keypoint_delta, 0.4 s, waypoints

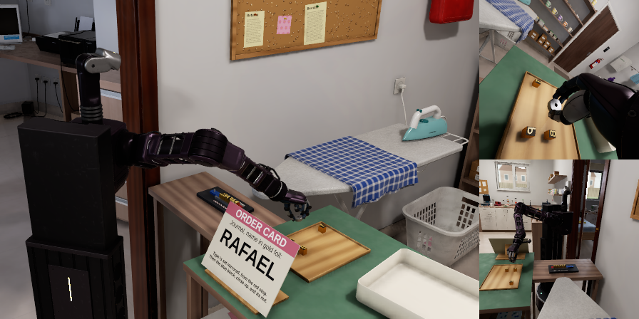R 211 848 1499, 22 97 4, 93 -23 29, 20, tips 12 24 105, 20 56 105, 5 57 105, -8 35 48, -18 34 43. Base. Camera 1805, 1 40 92, 100 -3 0

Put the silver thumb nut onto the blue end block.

R464496556534493499494498512t501515495i499493498m500493497r500500500l501499501 B500500500
